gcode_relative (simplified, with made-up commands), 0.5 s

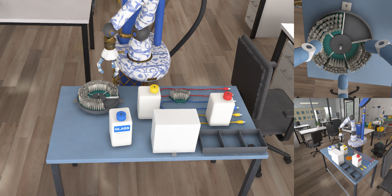R 240 -217 228, -2 0 -100, 85 -53 -1, 72, tips 0 -44 147, 38 22 147, -38 22 146. Base. Camera 1729 -468 1272, -74 24 -63, 26 96 6

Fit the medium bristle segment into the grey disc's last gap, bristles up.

G91 G1 X76.2 Y113.7 Z0.1 A0.1 B0.0 C19.3 S71.7
